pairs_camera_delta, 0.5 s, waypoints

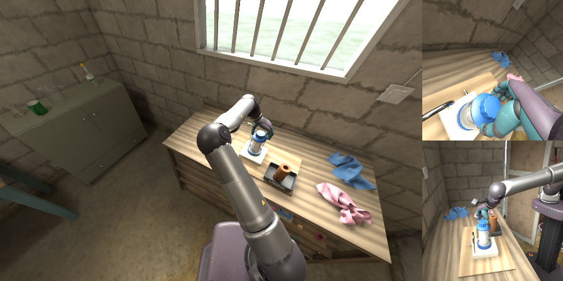R 283 -38 813, -1 66 75, 99 10 -8, 65, tips 16 6 125, 21 87 126, 4 87 125, -12 87 121, -28 88 109. Base. Camera 796, 0 -66 -75

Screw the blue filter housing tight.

position x=+0 y=+3 z=-1 rotation rx=+0.2 ry=-40.8 rz=-46.3 grip=-1 thumb thumb_x=+0 thumb_y=+0 thumb_z=+0 index index_x=+0 index_y=-1 index_z=+0 middle middle_x=+0 middle_y=+0 middle_z=+0 ring ring_x=+0 ring_y=+0 ring_z=+0 little little_x=+0 little_y=+0 little_z=+0 | base forward=+0 left=+0 turn_left=+0.0
